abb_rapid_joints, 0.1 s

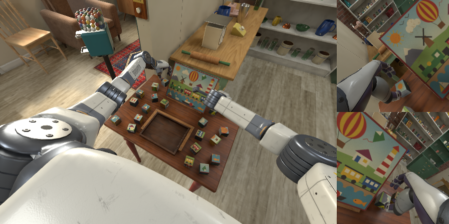R joints 66 -3 -95 57 21 -66 89, 667 76 72, 17 -3 -98, 97 -14 18, 48, tips 15 15 125, 24 78 125, 6 78 125, -10 40 66, -21 39 60. L joints 46 32 -17 40 66 -47 -45, 721 442 71, 17 -5 -98, -94 28 -17, 48, tips 15 -15 125, 24 -78 126, 6 -78 125, -10 -40 66, -21 -39 60. Torso joints 738. Camera 112 39 680, 50 31 -81, 53 -85 0
T_ROB_R: MoveAbsJ [65.7,-3.0,-94.6,57.3,21.2,-66.4,89.3], vmax, fine, tool0;
T_ROB_R: g_MoveTo 47.5;
T_ROB_R: Set_thumb [15.1,15.4,124.5];
T_ROB_R: Set_index [23.8,77.9,125.5];
T_ROB_R: Set_middle [6.0,78.0,125.5];
T_ROB_R: Set_ring [-9.7,39.7,66.1];
T_ROB_R: Set_little [-21.5,39.2,59.7];
T_ROB_L: MoveAbsJ [45.6,32.4,-16.5,39.7,65.9,-47.3,-45.5], vmax, fine, tool0;
T_ROB_L: g_MoveTo 47.6;
T_ROB_L: Set_thumb [15.1,-15.4,124.5];
T_ROB_L: Set_index [23.6,-78.2,125.6];
T_ROB_L: Set_middle [5.8,-77.8,125.4];
T_ROB_L: Set_ring [-9.7,-40.0,66.1];
T_ROB_L: Set_little [-21.5,-39.2,59.7];
Set_torso [737.7];

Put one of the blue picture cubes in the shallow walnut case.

T_ROB_R: g_MoveTo 47.3;
T_ROB_R: Set_thumb [15.1,14.7,124.5];
T_ROB_R: Set_index [24.0,78.1,125.5];
T_ROB_R: Set_middle [6.1,78.4,125.5];
T_ROB_R: Set_ring [-9.7,39.9,66.5];
T_ROB_R: Set_little [-21.3,39.2,59.6];
T_ROB_L: MoveAbsJ [45.8,31.8,-16.2,37.6,66.6,-46.5,-47.5], vmax, fine, tool0;
T_ROB_L: g_MoveTo 47.4;
T_ROB_L: Set_thumb [15.1,-14.7,124.5];
T_ROB_L: Set_index [23.9,-77.6,125.6];
T_ROB_L: Set_middle [5.8,-78.3,125.4];
T_ROB_L: Set_ring [-9.8,-40.1,65.9];
T_ROB_L: Set_little [-21.3,-39.2,59.6];
